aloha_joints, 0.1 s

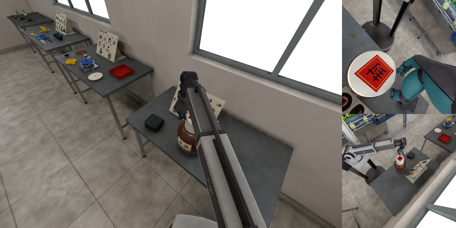R joints -33 97 204 9 -107 -139, 597 360 335, 41 -4 -91, -91 11 -41, 45, tips 15 17 122, 24 77 123, 6 78 122, -8 31 78, -18 32 70. Torso joints 698. Base. Head 24 47. Camera 26 205 957, 62 28 -73, 41 -91 0
[-0.576, 1.696, 0.204, 0.154, -1.862, -2.420, 0.49, 0.015, 0.017, 0.122, 0.024, 0.077, 0.123, 0.006, 0.078, 0.122, -0.008, 0.031, 0.078, -0.018, 0.032, 0.070, 0.698, 0.000, 0.000, 0.000, 0.419, 0.821]

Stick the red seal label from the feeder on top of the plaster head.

[-0.573, 1.696, 0.206, 0.152, -1.863, -2.424, 0.47, 0.015, 0.018, 0.122, 0.024, 0.074, 0.122, 0.006, 0.078, 0.122, -0.008, 0.031, 0.078, -0.018, 0.033, 0.071, 0.698, 0.000, 0.000, 0.000, 0.417, 0.821]
